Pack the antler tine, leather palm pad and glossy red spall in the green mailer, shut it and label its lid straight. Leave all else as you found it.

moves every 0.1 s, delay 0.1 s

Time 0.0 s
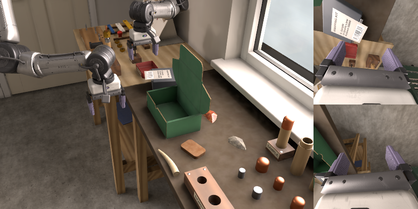C535 R460652460500600500408500461094e381615480 L487641537500600500408500461094e522609610

hold
B500498505
B500493519
B500486536
B499480551
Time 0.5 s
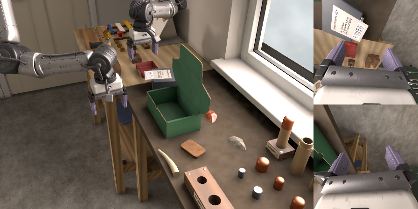C535 R462652461500600500409500458094e382615478 L487641539500600500409500458094e520609612

B498476561
B497475565
B496477562
B495480553
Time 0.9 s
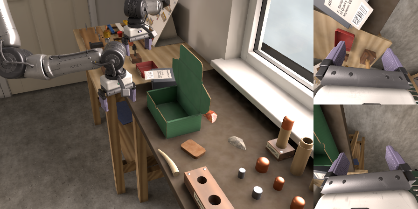C535 R470652468500600500418500442094e388615471 L479641550500600500418500442094e501609626

B496486539
B498492521
hold
hold
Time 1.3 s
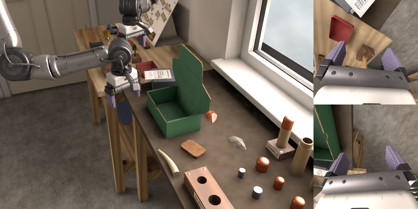C535 R473652473500600500425500434094e392615467 L474641555500600500425500434094e485609635

hold
hold
hold
L508502499500501500483
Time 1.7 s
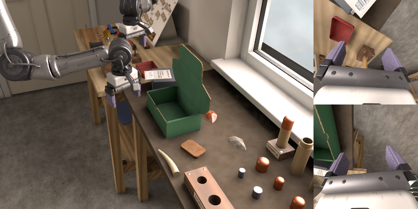C535 R473652473500600500424500435094e392615467 L475641555500600500424500435094e486609635

L519504499500503500500
L534508498500506500500
L545511497500508500500
L553512497500509500500
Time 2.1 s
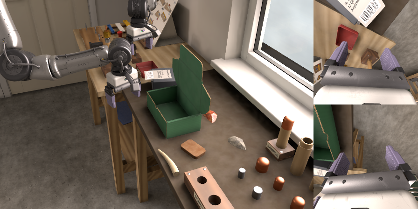C535 R473652473500600500424500435094e392615467 L485644555500600500420500440080e490606636

L556513497500509500500
L557513497500509500500
L557513496499510499500
L556513495499510499500
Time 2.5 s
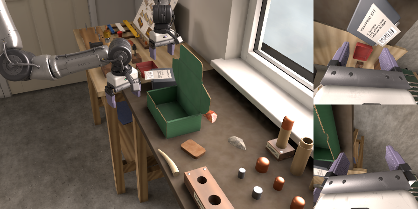C535 R473652473500600500424500435094e392615467 L509649553499600500413500451077e501598635

L555513494500510500500
L549513486500510500500
L542514475500510499500
L532514462500509499500
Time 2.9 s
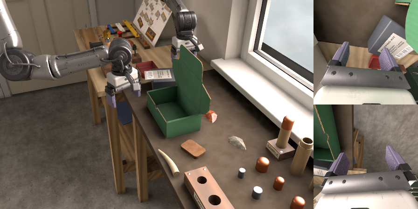C535 R473652474500600500424500435094e392615467 L532655549499600500406499465077e508596628

L524514453500509500500
L520514447500510500500
L519513445500510499500
L518513444500510499500
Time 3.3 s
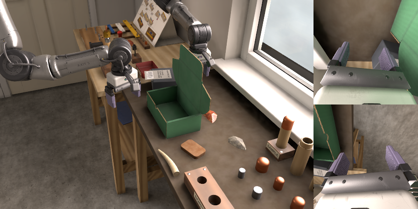C535 R473652473500600500424500435094e392615467 L543661529499600500402499479077e512603607

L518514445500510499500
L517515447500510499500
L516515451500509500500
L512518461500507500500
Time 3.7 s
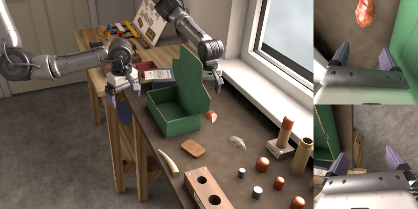C535 R473652473500600500424500435094e392615467 L552668506500600500400500494077e514604580

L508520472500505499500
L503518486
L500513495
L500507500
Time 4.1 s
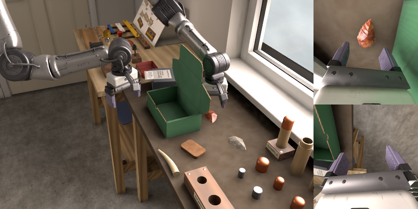C535 R473652473500600500424500435094e392615467 L555675496500600500400500500077e512601560

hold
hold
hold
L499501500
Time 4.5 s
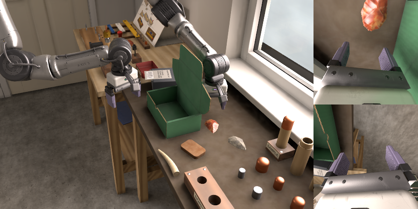C535 R473652473500600500424500435094e392615467 L555676496500600500400500500077e511601559

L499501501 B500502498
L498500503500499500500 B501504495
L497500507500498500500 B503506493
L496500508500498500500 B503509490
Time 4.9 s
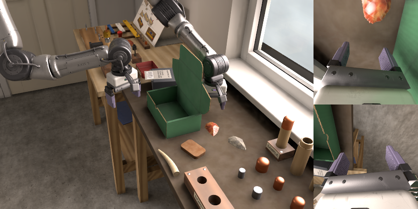C535 R473652473500600500424500435094e392615468 L555676496500600500400500499077e512602559

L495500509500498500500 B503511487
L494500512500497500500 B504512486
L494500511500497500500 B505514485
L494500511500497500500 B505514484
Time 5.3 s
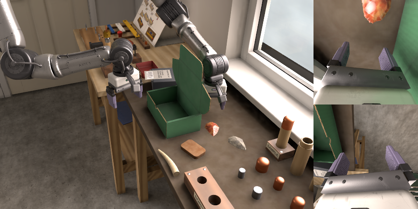C535 R475652472500600500421500438094e393615470 L555676496500600500400500499077e516604564

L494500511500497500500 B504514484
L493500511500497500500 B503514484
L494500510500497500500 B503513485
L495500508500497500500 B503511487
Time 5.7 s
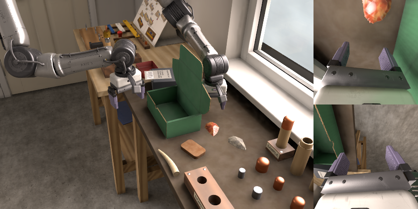C535 R477652471500600500418500442094e395615473 L555676496500600500400500500077e523606568

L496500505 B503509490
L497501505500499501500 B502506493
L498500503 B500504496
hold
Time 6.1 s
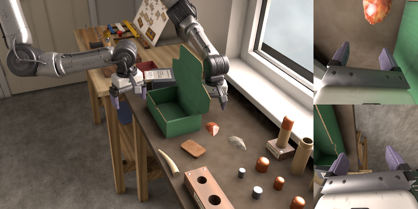C535 R478652470500600500417500445094e396615474 L555676496500600500400500500077e527608569

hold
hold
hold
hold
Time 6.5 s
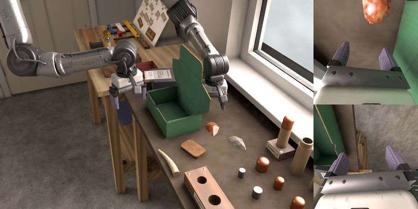C535 R478652470500600500417500445094e396615475 L555676496500600500400500500077e527608569

hold
hold
L501500495500500500517
L501500489499500500500
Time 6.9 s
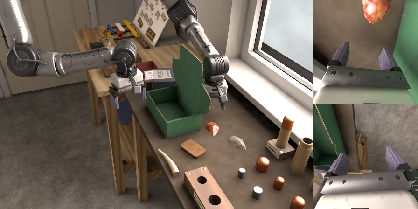C535 R478652471500600500417500445094e396615475 L555676496500600500400500500077e527608569

L502499480498501500500
L503499474498501500500
L503499471498501500500
R500500500 L503500473498501499500
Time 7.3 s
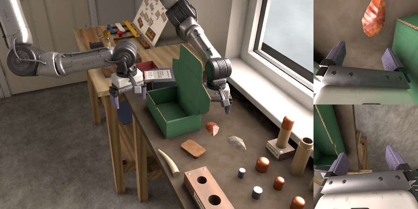C535 R478652471500600500417500445094e396615475 L556676487499600498400499501094e526606561

L502500479
L501500486499500500500
L501499493
hold
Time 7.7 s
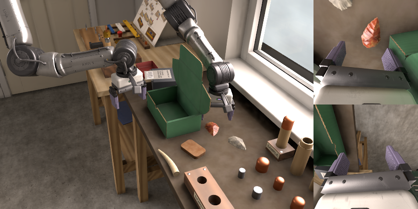C535 R478652471500600500417500445094e396615475 L557676479500600496400500502094e524603551

hold
hold
L500505499
L501510499500501500500
L500515498
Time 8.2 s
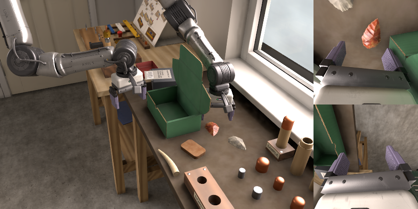C535 R478652471500600500417500445094e396615475 L557677479500600496400500502094e524603550

L500518499500501500500
L500516500
L500511500
L500505500
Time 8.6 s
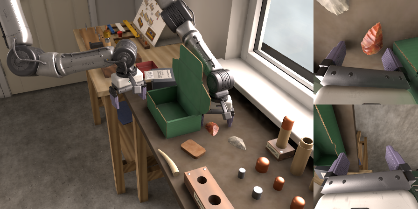C535 R478652471500600500417500445094e396615475 L557684478500600496400500503094e521602544

hold
hold
L500502500500500500460
L500502500500500500460
L500502500499500500460
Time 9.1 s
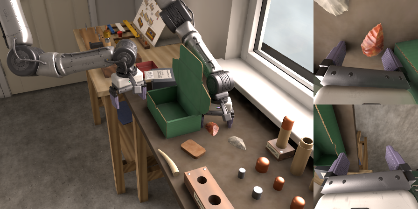C535 R478652471500600500417500445094e396615475 L557685478500600496400500503094e520601543

L500502500499500500460
L499502501500500500466
hold
hold
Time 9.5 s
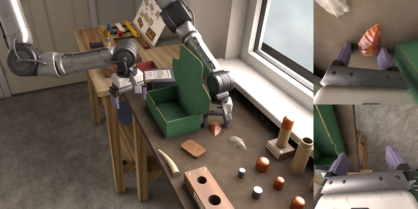C535 R478652471500600500417500445094e396615475 L558685478500600496400500503064e520601542

hold
hold
hold
L500495501500500500496
L499488501
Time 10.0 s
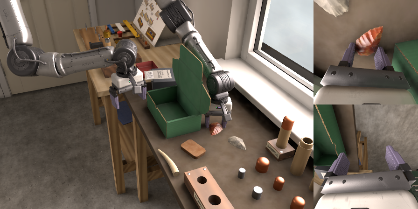C535 R478652471500600500417500445094e396615475 L557685478500600496400500503051e520602542

L499477505
L498470511499499500500
L494470524500497500500
L489474537500496500500
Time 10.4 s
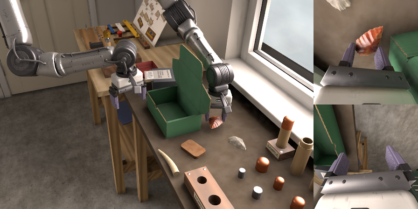C535 R478652471500600500417500445094e396615475 L557676480500600495400500503051e524604553

L485479548500495499500
L483482555500494499500
L481485557500494500500
L480487557500493500500
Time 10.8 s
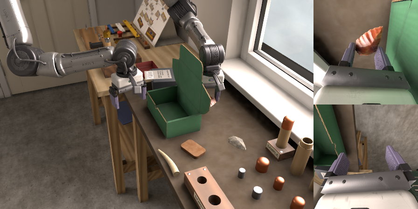C535 R478652471500600500417500445094e396615475 L551666499502600495400502495051e528608579

L478490558501493499500e502491561
L476492558501493499500
L475492556501493500500
L473493555500493500500
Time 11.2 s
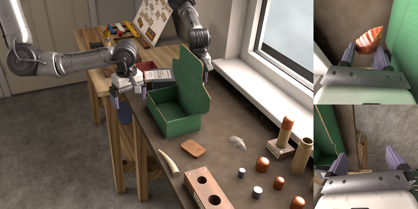C535 R478652471500600500417500445094e396615475 L541661524504600496401504485051e529605606

L469496553500493499500
L464498550501493499500
L460498540501493499500
L456498529500493499500
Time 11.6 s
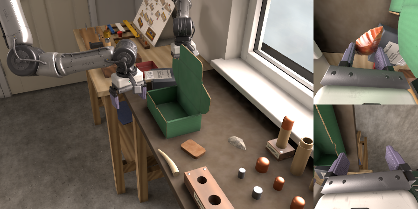C535 R478652471500600500417500445094e396615475 L528659546506600497403505475051e526597628

L454498511500494499500
L453498493501494500500
L459497472501496500500
L470496458500497499500
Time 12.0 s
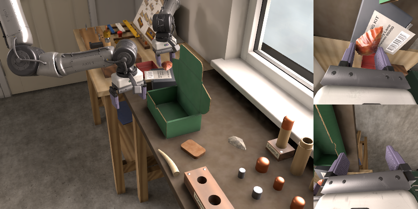C535 R478652471500600500417500445094e396615475 L508658552508600498406507466051e517601633

L484497448
L496499444
L508500444
L515501446
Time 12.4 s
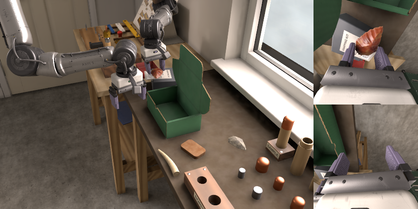C535 R477652471500600500417500445094e396615475 L500657532509600498407508463051e510616613

L519502449
L518502454
L514501466
L509501479
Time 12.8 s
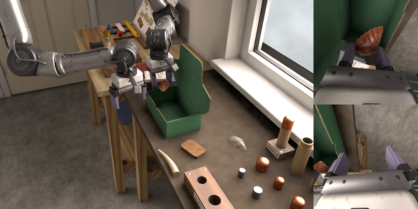C535 R478652471500600500417500445094e396615475 L507658509508600499407507463051e511620591

L505501491
L502500497
hold
hold
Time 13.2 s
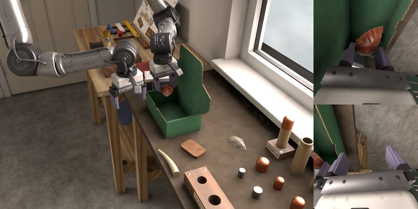C535 R478652471500600500417500445094e396615475 L510658503509600498407507463051e511620585

L500507501
L500515501500500501500
L499524500
L499531500
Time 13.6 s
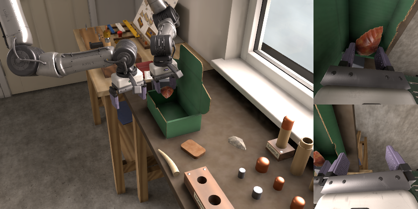C535 R478652471500600500417500445094e396615475 L510661504508600498407507463051e511620586

L500535500
L500534500
L500528500
L500522500
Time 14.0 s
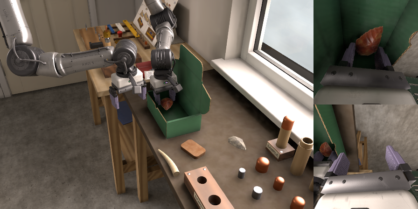C535 R478652471500600500417500445094e396615475 L510675503508600498407506463051e508622586

L500514500
L500508500500500500514
L500504500
hold
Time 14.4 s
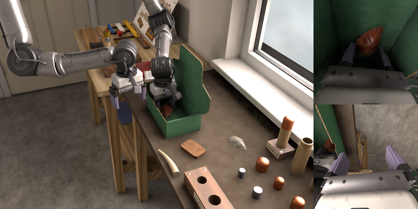C535 R478652471500600500417500445094e396615475 L510683504508600498407507463051e506623585

hold
hold
hold
hold
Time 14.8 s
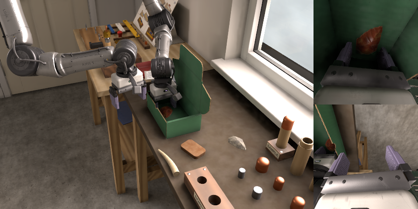C535 R478652471500600500417500445094e396615475 L510683503508600498407506463065e506623585

hold
L500494500
L500486500
L501476500
L501468500
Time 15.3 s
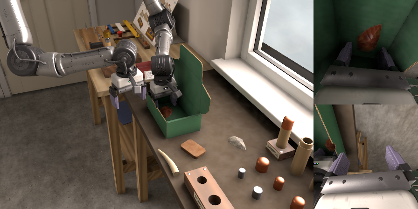C535 R478652471500600500417500445094e396615475 L510679503508600498407506463065e506623585

L500464500
L500465500
L500473500
L500482500
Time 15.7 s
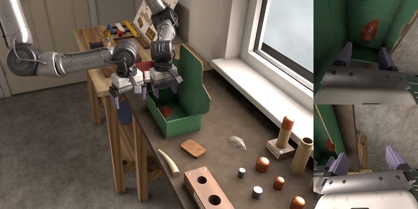C535 R478652471500600500417500445094e396615475 L510664503508600498407506463065e510621586

L499491500
hold
hold
hold
hold
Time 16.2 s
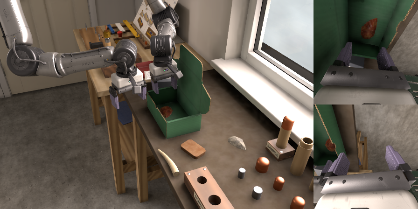C535 R478652471500600500417500445094e396615475 L510660504508600498407507463065e510621586

L500500499
R499500499 B500500501
R498500499500501500500 L499500498500501500500 B500500503
R497500498 L498500497 B501500505
R495500497500501500500 L497500496500502500500 B500500506
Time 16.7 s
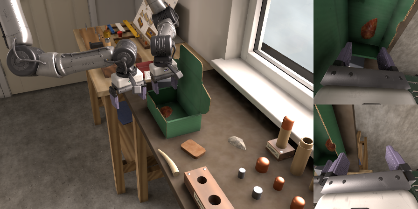C535 R478652471500600500417500445094e396615475 L510660503508600498407506463065e510621586

R494500495500502500500 L497500493500502500500 B499500508
R492501496500502500500 L495501494500502500500 B500500510
R493500495500502500500 L495501492500502500500 B501500512
R493499493500503500500 L495499490500503500500 B500500514
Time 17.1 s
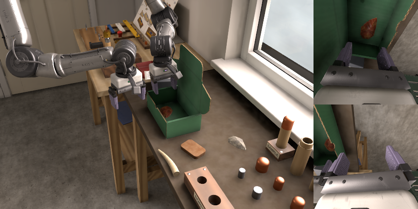C535 R477652471500600500417500444094e396615474 L509661503508600498407506464065e509621585

R490500493500503500500 L494499489500503500500 B500500516
R487501494500503500500 L492501490500503500500 B500500517
R488500492500504500500 L492501488500504500500 B500500518
R488499491500504500500 L492500487500504500500 B500500519
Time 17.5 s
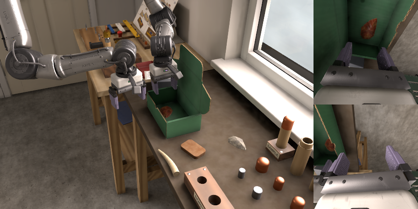C535 R477652471500600500417500444094e396616472 L510661503508600498407506464065e507621585

R487500491500504500500 L492499486500504500500 B500500520
R486500491500504500500 L491500486500504500500 B500500522
R485501490500505500500 L490500485500504500500 B500500523
R486500490500505500500 L490500484500505500500 B500500523
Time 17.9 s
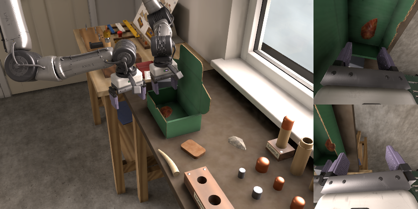C535 R477652471500600500417500444094e396617469 L510661503508600499407507463065e505621585

R485500489500505501500 L490500484500505500500 B500500523
R485500490500505500500 L490500484500505500500 B500500524
R484500490500505500500 L490500484500505500500 B500500524
R484500490500504500500 L489500484500505500500 B500500524
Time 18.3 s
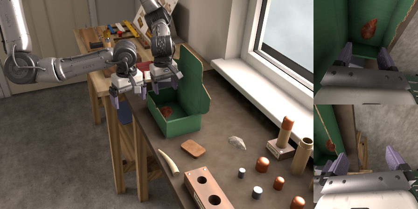C535 R477652471500600500417500445094e397617467 L510661503508600499407507464065e502621585

R484500489500504500500 L490499484500505500500 B500500524
R485500489500505500500 L490500484500505500500 B500500524
R485500490500505500500 L490500485500504500500 B500500524
R485500490500505500500 L490500485500504500500 B500500523
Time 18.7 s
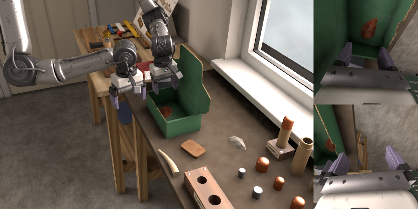C535 R478652470500600500417500445094e397618464 L510661503507600499407507464065e499621585

R486500490500504500500 L491500485500504500500 B500500522
R487500490500504500500 L491500486500504500500 B500500521
R487500491500504500500e487498494 L491500486500504500500 B500500521
R487500492500504500500e487498493 L492500488500504500500 B500500520
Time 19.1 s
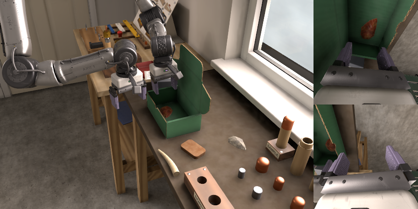C535 R478652471500600500417500445094e397618461 L510661503508600499407507463065e496620585

R489500492500504500500 L492499488499504500500 B500500518
R489500493500503500500 L493500489500504500500 B500500516
R490500494500503500500 L494501490500503500500 B500500515
R491500494500503500500 L494500491500502500500 B500500514
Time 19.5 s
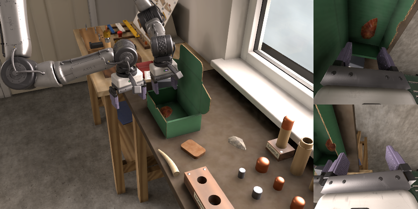C535 R477652471500600500417500444094e397617458 L510661503508600499407507464065e494620585

R493500494 L495499492500502500500 B500500512
R494500495500502500500 L496500493500502500500 B500500510
R494500496 L497500494500502500500 B500500509
R495500497500501501500 L497500495 B500500507
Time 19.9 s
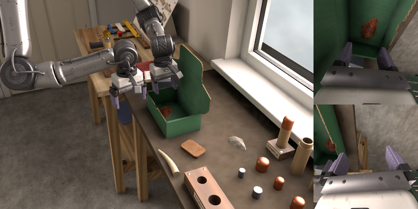C535 R478652471500600500417500445094e398617456 L510661503508600499407507463065e492619585

R497500498500501500500 L498500497500501500500 B500500505
R499500499500501500500
hold
hold
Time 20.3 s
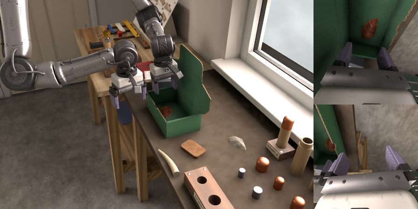C535 R478652471500600500417500444094e398617456 L510661504508600499407507463065e492619585

L500500500
L500499500
R500499500e501504499 Le501504500
Re502508498 Le502508500
Re502511497 Le503512499
Re503513497 Le503513499
